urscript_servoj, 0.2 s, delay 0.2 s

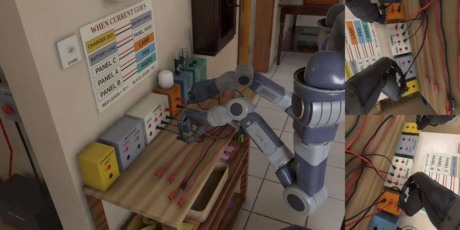R joints -11 13 -10 111 -8 -62 -57, 548 -101 129, 70 -43 -57, 52 85 -1, 2, tips 18 35 106, 18 57 108, 7 45 63, -10 44 56, -22 42 50. L joints -59 4 35 120 -31 -68 -41, 484 157 123, 52 63 -58, -76 65 1, 1, tips 18 -35 107, 18 -58 108, 6 -45 62, -10 -43 55, -22 -42 50. Torso joints 553. Base. Camera 61 919 757, 43 -74 -52, -88 -46 -7
servoj([-0.1939, 0.2347, -0.1703, 1.9332, -0.1465, -1.0879, -0.9972]) # right
rq_move(251) # right
set_thumb([0.018, 0.035, 0.106]) # right
set_index([0.018, 0.057, 0.108]) # right
set_middle([0.007, 0.045, 0.063]) # right
set_ring([-0.010, 0.044, 0.056]) # right
set_little([-0.022, 0.042, 0.050]) # right
servoj([-1.0350, 0.0775, 0.6108, 2.0982, -0.5496, -1.1845, -0.7144]) # left
rq_move(253) # left
set_thumb([0.018, -0.035, 0.107]) # left
set_index([0.018, -0.058, 0.108]) # left
set_middle([0.006, -0.045, 0.062]) # left
set_ring([-0.010, -0.043, 0.055]) # left
set_little([-0.022, -0.042, 0.050]) # left
set_torso([0.553])
set_base([0.000, 0.000, 0.0000])

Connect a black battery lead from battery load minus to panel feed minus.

servoj([-0.2350, 0.3422, -0.2348, 1.7706, 0.0451, -1.0246, -1.1201]) # right
rq_move(254) # right
set_thumb([0.019, 0.046, 0.100]) # right
set_index([0.021, 0.046, 0.101]) # right
set_ring([-0.011, 0.043, 0.055]) # right
set_little([-0.022, 0.042, 0.051]) # right
servoj([-0.8003, 0.1313, 0.7345, 2.0691, 0.0587, -1.0893, -1.3279]) # left
rq_move(255) # left
set_thumb([0.020, -0.056, 0.094]) # left
set_index([0.023, -0.039, 0.095]) # left
set_ring([-0.011, -0.043, 0.056]) # left
set_base([0.000, 0.000, 0.0005])
